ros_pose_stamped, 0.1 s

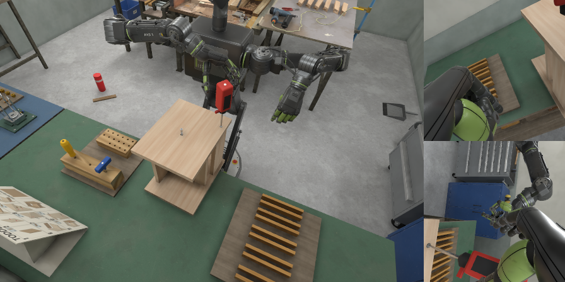R 360 158 1269, 48 51 -71, -73 68 -1, 89, tips 15 -5 124, 21 99 126, 4 99 125, -13 99 122, -27 97 106. L 306 364 1157, 3 -22 -97, -100 -7 -1, 0, tips 21 -44 80, 18 -48 125, 7 -44 74, -10 -40 67, -22 -39 59. Base. Camera 995 379 1778, -60 -22 -77, -41 91 6
right_pose: {position: {x: 0.3599, y: 0.1580, z: 1.2687}, orientation: {x: -0.370, y: 0.848, z: 0.148, w: 0.350}}
right_gripper: {position: 0.0889}
right_thumb: {thumb_x: 0.0148, thumb_y: -0.0054, thumb_z: 0.1244}
right_index: {index_x: 0.0211, index_y: 0.0985, index_z: 0.1256}
right_middle: {middle_x: 0.0039, middle_y: 0.0986, middle_z: 0.1252}
right_ring: {ring_x: -0.0127, ring_y: 0.0991, ring_z: 0.1218}
right_little: {little_x: -0.0272, little_y: 0.0971, little_z: 0.1060}
left_pose: {position: {x: 0.3064, y: 0.3637, z: 1.1575}, orientation: {x: 0.728, y: -0.676, z: 0.088, w: 0.073}}
left_gripper: {position: 0.0000}
left_thumb: {thumb_x: 0.0207, thumb_y: -0.0440, thumb_z: 0.0802}
left_index: {index_x: 0.0175, index_y: -0.0478, index_z: 0.1245}
left_middle: {middle_x: 0.0066, middle_y: -0.0439, middle_z: 0.0742}
left_ring: {ring_x: -0.0101, ring_y: -0.0398, ring_z: 0.0665}
left_little: {little_x: -0.0221, little_y: -0.0389, little_z: 0.0594}
base: {forward: 0.0000, left: 0.0000, turn_left: 0.000}

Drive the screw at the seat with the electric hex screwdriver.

right_pose: {position: {x: 0.3646, y: 0.1531, z: 1.2721}, orientation: {x: -0.382, y: 0.846, z: 0.158, w: 0.337}}
right_gripper: {position: 0.0890}
right_thumb: {thumb_x: 0.0149, thumb_y: -0.0053, thumb_z: 0.1244}
right_index: {index_x: 0.0211, index_y: 0.0987, index_z: 0.1255}
right_middle: {middle_x: 0.0039, middle_y: 0.0990, middle_z: 0.1253}
right_ring: {ring_x: -0.0126, ring_y: 0.0990, ring_z: 0.1217}
right_little: {little_x: -0.0277, little_y: 0.0994, little_z: 0.1048}
left_pose: {position: {x: 0.3066, y: 0.3638, z: 1.1574}, orientation: {x: 0.728, y: -0.676, z: 0.088, w: 0.073}}
left_thumb: {thumb_x: 0.0209, thumb_y: -0.0448, thumb_z: 0.0807}
left_index: {index_x: 0.0168, index_y: -0.0484, index_z: 0.1241}
left_middle: {middle_x: 0.0066, middle_y: -0.0439, middle_z: 0.0741}
left_ring: {ring_x: -0.0102, ring_y: -0.0398, ring_z: 0.0664}
left_little: {little_x: -0.0219, little_y: -0.0390, little_z: 0.0598}
base: {forward: 0.0000, left: 0.0001, turn_left: 0.000}
